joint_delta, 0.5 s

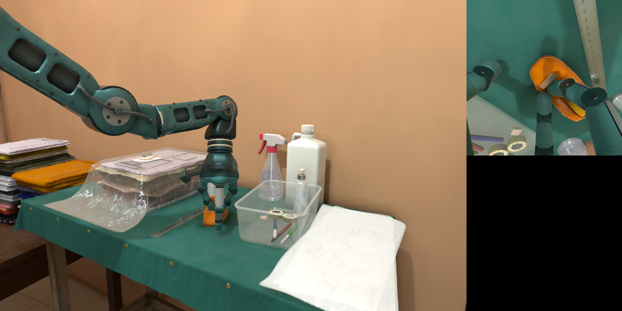R joints 18 46 48 -19 -108 -59, 583 -159 45, 21 20 -96, 77 57 29, 39, tips 0 -63 152, 12 7 153, -6 3 151. Torso joints 628. Camera -76 -643 351, 81 54 -21, 55 -83 0

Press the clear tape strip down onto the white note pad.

R500502497499501501494t500500500i497498499m508495495
